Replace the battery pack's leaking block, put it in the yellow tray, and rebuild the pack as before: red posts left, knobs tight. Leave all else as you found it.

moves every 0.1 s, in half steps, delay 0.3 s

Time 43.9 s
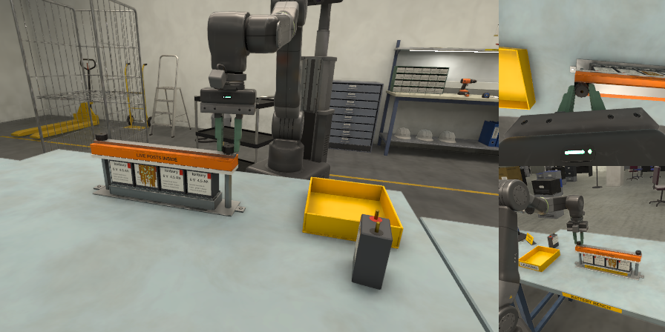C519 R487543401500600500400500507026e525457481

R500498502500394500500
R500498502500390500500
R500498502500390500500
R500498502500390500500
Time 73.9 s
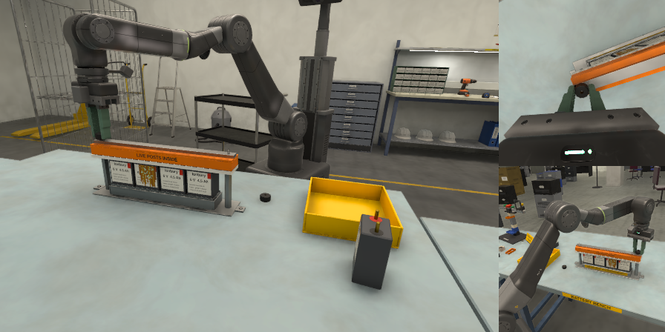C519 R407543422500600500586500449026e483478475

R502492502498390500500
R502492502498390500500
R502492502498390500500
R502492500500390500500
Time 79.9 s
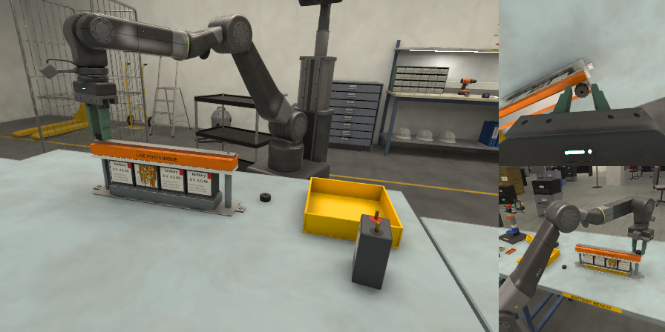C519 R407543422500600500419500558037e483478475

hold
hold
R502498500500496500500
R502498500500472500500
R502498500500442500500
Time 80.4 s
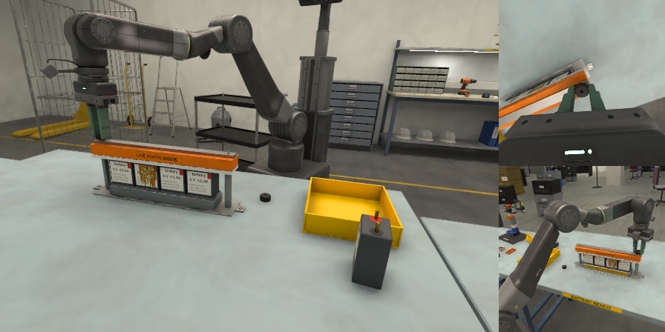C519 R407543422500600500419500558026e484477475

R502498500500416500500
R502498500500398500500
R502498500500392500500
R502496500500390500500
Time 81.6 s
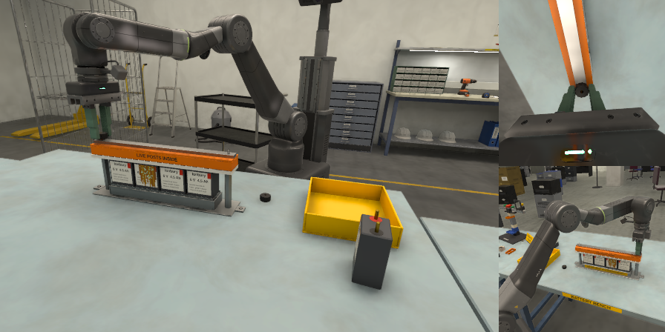C519 R407543422500600500475500403026e483478475

R502496502500390502500
R502496502500392502500
R502494502500392500500
R502494502500390500500
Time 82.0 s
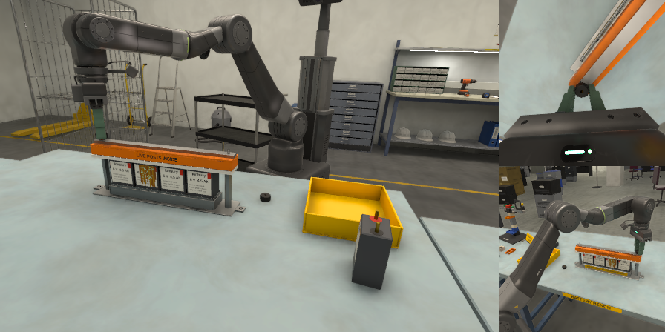C519 R407543422500600500555500416026e483478475

R502494502500390502500
R502494502500390500500
R502494502500390500500
R502494502500390502500
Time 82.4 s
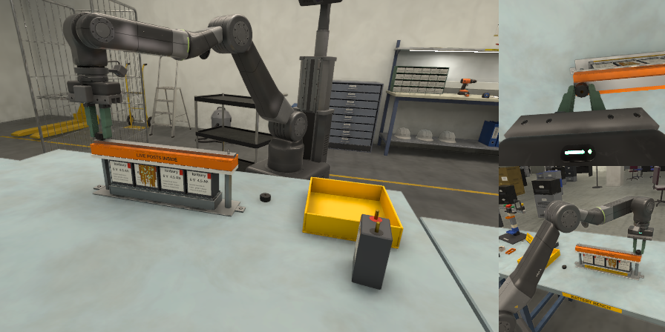C519 R407543422500600500599500484026e483478475

R502494502500390500500
R502494502500390500500
R502494502500390500500
R502494502500390500500
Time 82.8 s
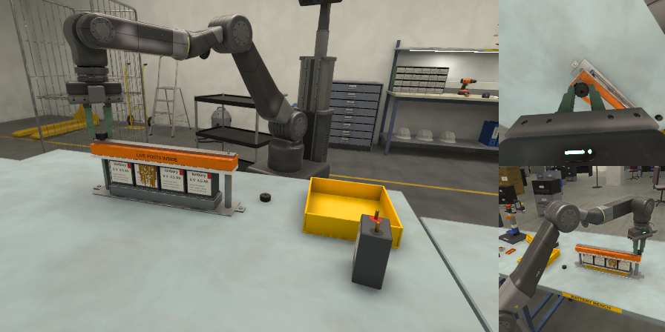C519 R407543422500600500579500562026e484478475

R502492502500390500500
R500492502500392500500
R500492502500404500500
R502494502500422500500
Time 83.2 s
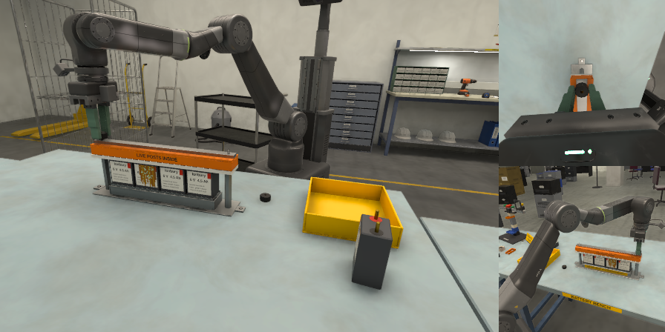C519 R407543422500600500508500600026e484478475

R502502500500452500500
hold
hold
hold
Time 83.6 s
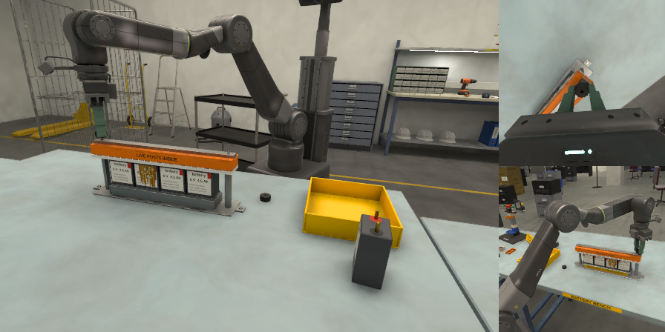C519 R407542422500600500446500584026e483478475

R503476504500504500500
R502458514500510500500
R503464546500522500500
R501486577500532500500
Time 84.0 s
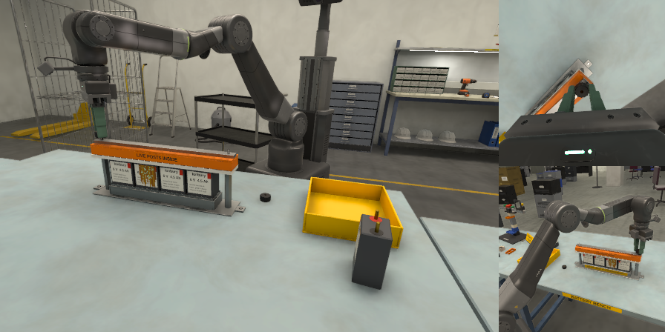C519 R407542422500600500443500582026e483478475

R499506591500538500500
R501524591500538500500
R502544581500538500500
R502560568500538500500
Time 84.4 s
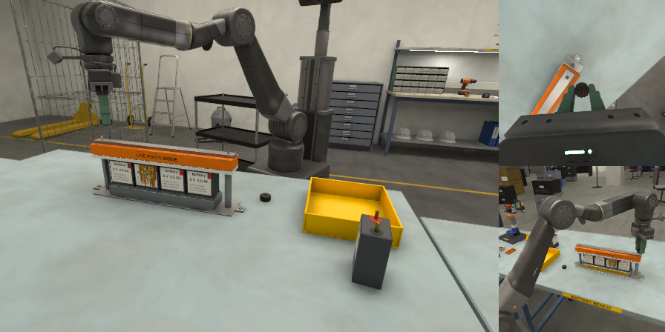C519 R407536434500600500459500591026e485472481

R501576550500538500500
R501586532502536502500
R502590516502536502500
R503592504500536500500
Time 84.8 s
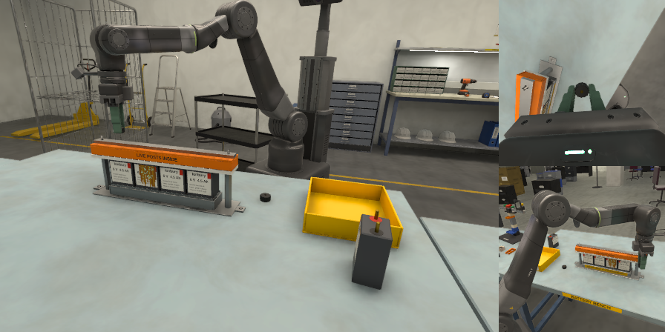C519 R407548450500600499487501599026e487466491

R502584500500534500500
R502574500500530500500
R502552500498518500500
R502530502
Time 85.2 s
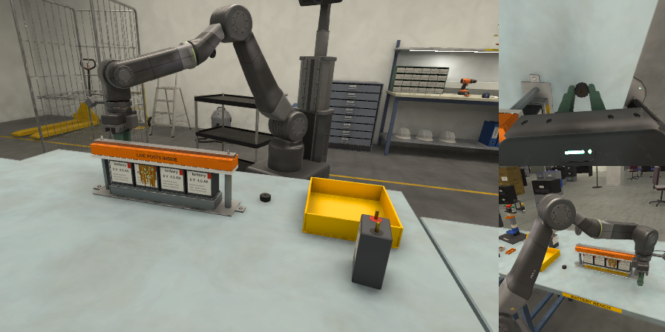C519 R407568453500600500515500599026e483469490

R502510502
hold
hold
R502500500500500500516
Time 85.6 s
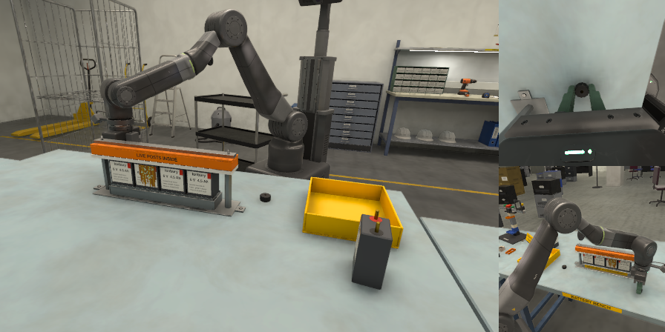C519 R407578453500600499526500597026e480473487

hold
hold
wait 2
R502498502
R502484502
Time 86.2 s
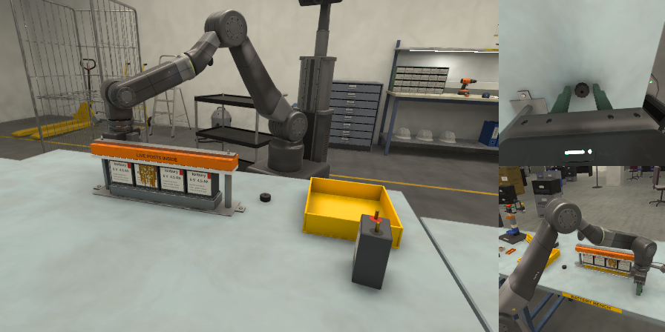C519 R407578453500600500526500597042e480473487

R502460502
R502430500
R502404500
R506392497
R509390493
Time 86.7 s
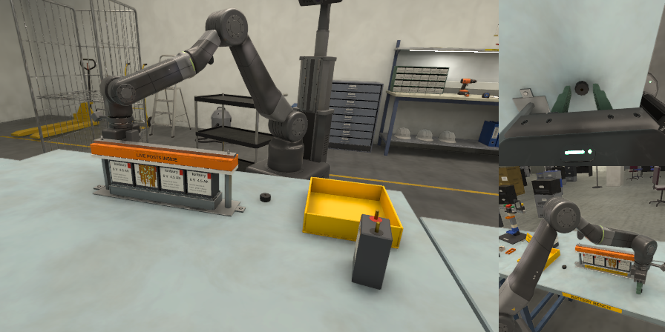C519 R407575453500600500526500597042e481472488

R523400478
R544418457
R562444438
R572472427
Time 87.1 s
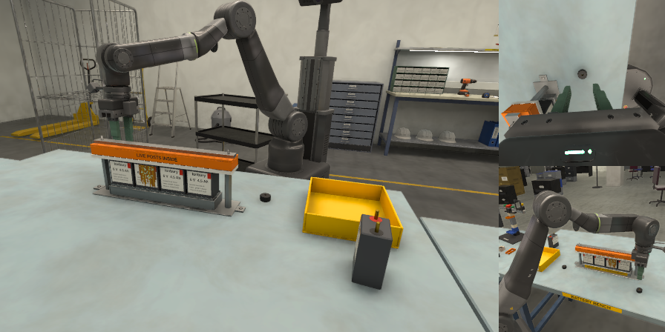C519 R407553452500600499526501597042e487466492

R575492422
R577498422
R577500422500500500500
R577500422
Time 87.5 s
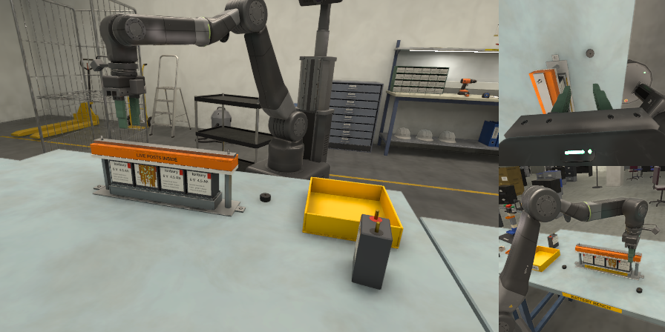C519 R419540440500600500526500597042e496462490

R576504424
R570508429
R553516448
R527528476
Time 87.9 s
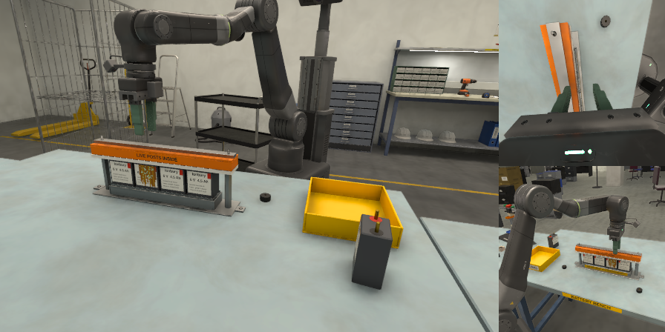C519 R436540423500600500526500597042e503462484

R508528497
R500514502
hold
hold
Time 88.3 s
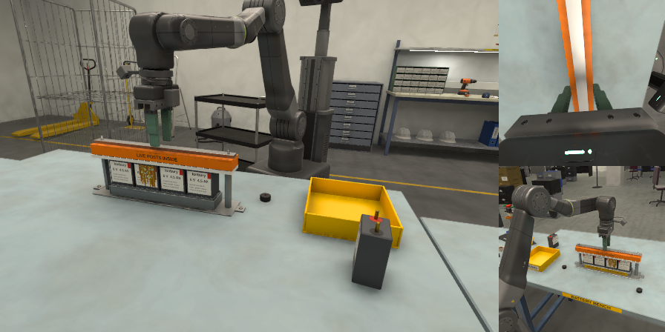C519 R447543412500600500526500597042e507463479

R500498502500500500460
R500498502500500500460
R500498502500500500460
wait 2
R502498502500500500478
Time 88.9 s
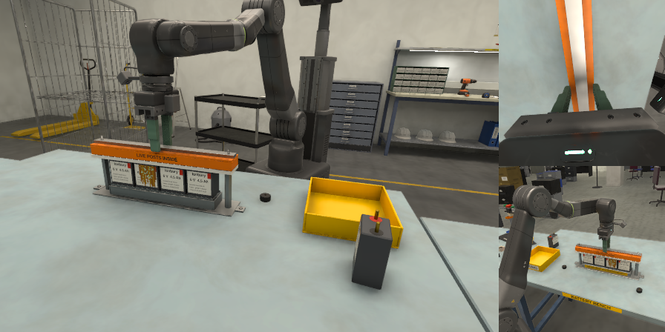C519 R447546412500600500526500597042e507463478

R502496502
R502480502
R501462506
R508462525
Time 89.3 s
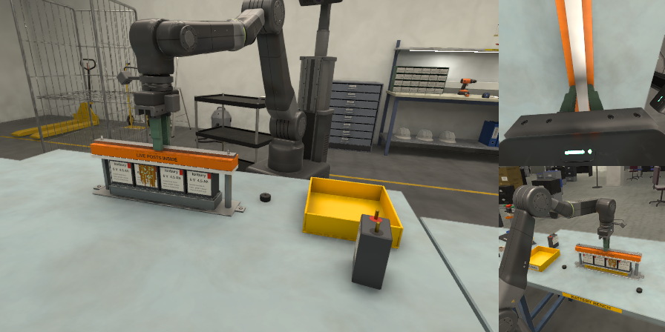C519 R447546412500600500526500597021e507463478

R514474551
R521492576
R526510591
R529520597
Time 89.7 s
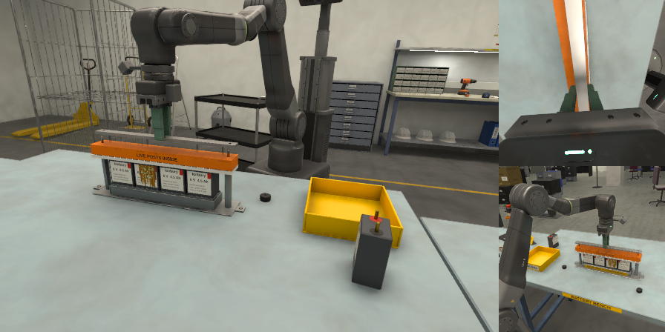C519 R448540415500600500526500597021e508461481

R529522597
R528526593
R525536589
R521556576
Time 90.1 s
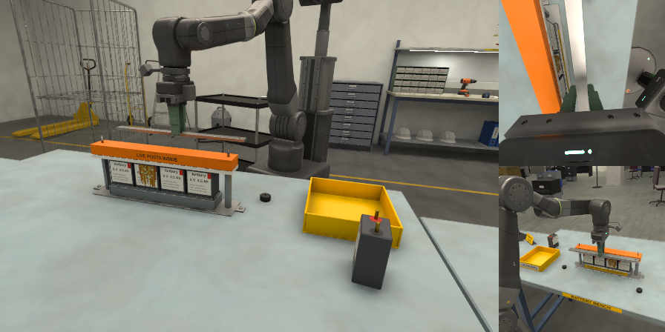C519 R454543435500600500526500597021e514453495

R517572560
R512586539
R507592519
R503588508
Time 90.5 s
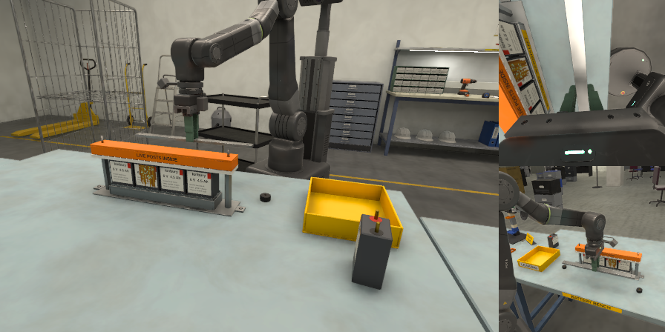C519 R458553452500600500526500597021e519449505

R500576502
R500550502
R502528502
R502510502
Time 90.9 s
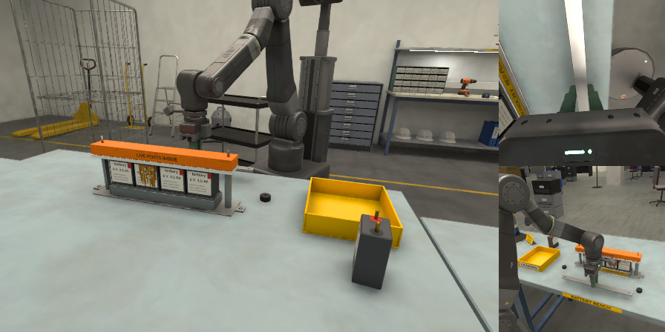C519 R459573456500600500526500597021e514452500

hold
hold
R500498502
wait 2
R502498500
R502498500500500500540
R502498502500500500540
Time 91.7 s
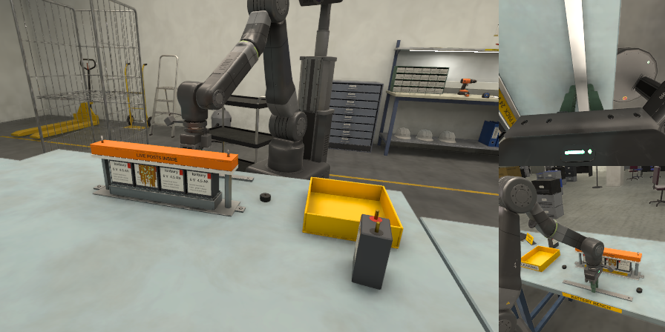C519 R459578456500600500526500597021e511454496

R500500502500500500540
R500498502500500500540
R502498500500500500532
hold
R500492502
R500472502
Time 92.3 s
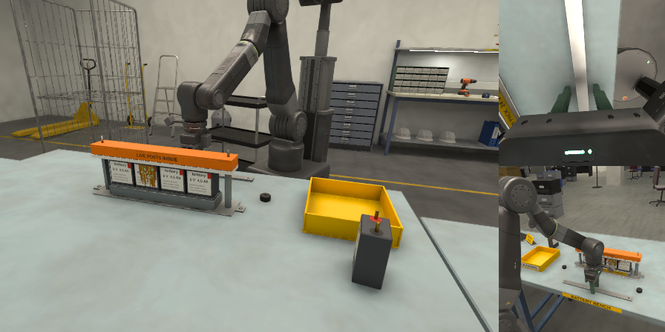C519 R459578456500600500526500597053e511454496

R502446502
R502420500
R500406498
R499400494
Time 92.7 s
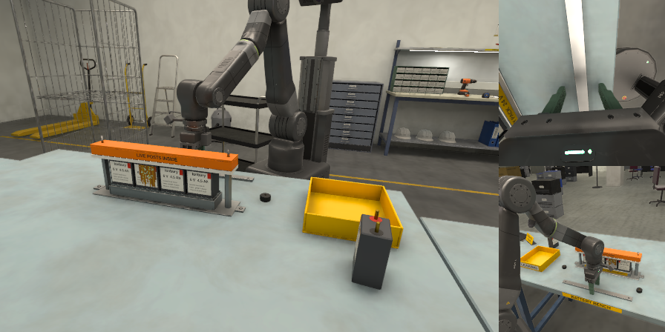C519 R459577456500600500526500597064e512453497

R495404482
R490416461
R483436438
R478462418
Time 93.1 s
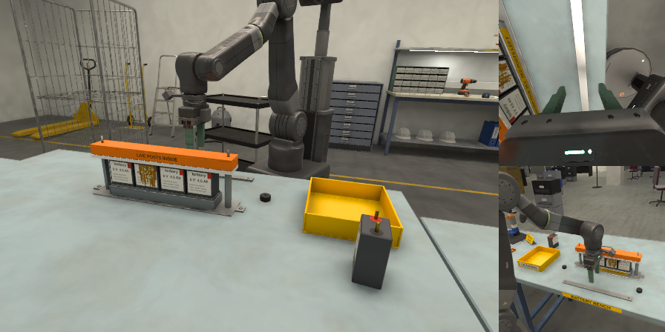C519 R459557455500600500526500597064e519449506

R474484407
R474496405
R474500405
R474502405
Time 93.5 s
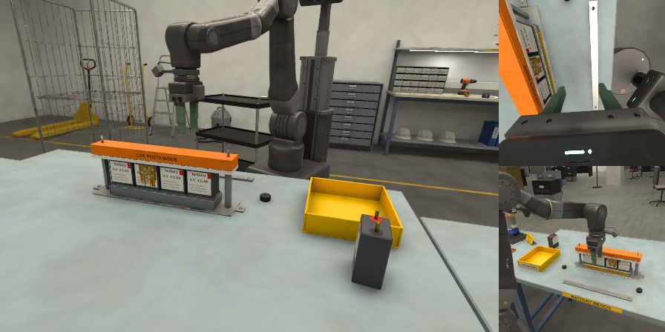C519 R456542443500600500526500597064e518450502

R477510414
R483528438
R490540463
R496540484
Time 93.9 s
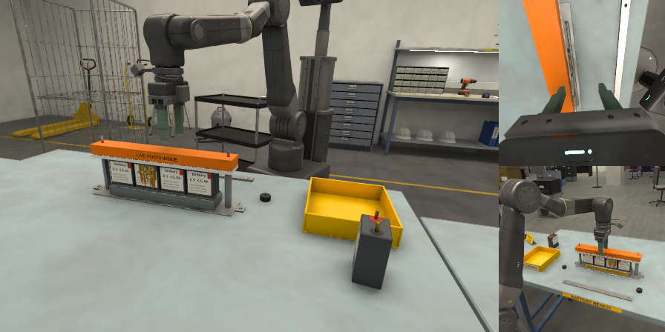C519 R450542421500600501526499597064e511458486

R500530498
hold
hold
hold
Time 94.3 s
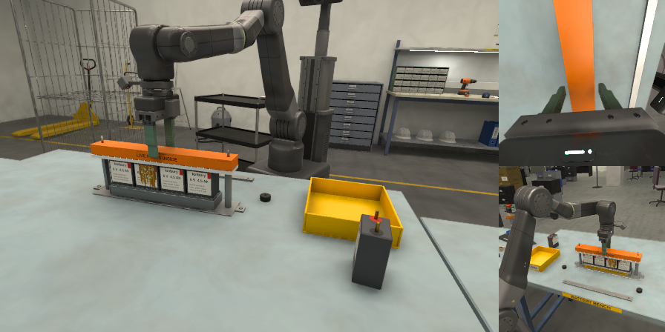C519 R447549412500600501526499597064e506464477

hold
R500500502500500500460
R500500502500500500460
R500498502500500500460
R502498502500500500460
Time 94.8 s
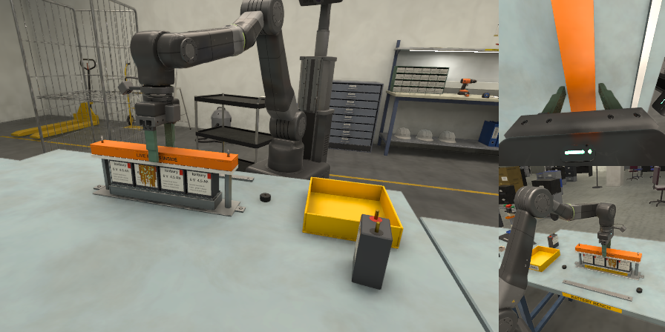C519 R447551412500600500526500597064e506464477

R502498502498500500490
R502498500498500500490
R500490502500500500490
R500472502
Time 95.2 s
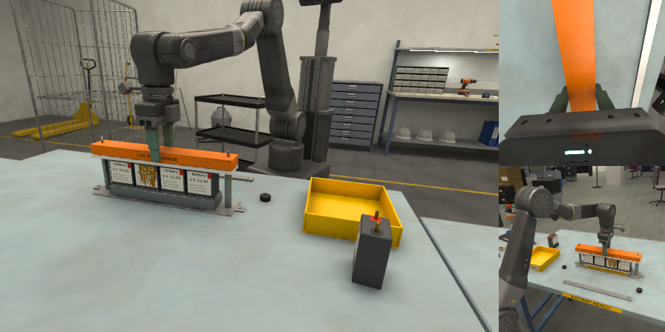C519 R447552412500600500526500597048e506464477

R500456502
R502446502
R499444494
R495448477
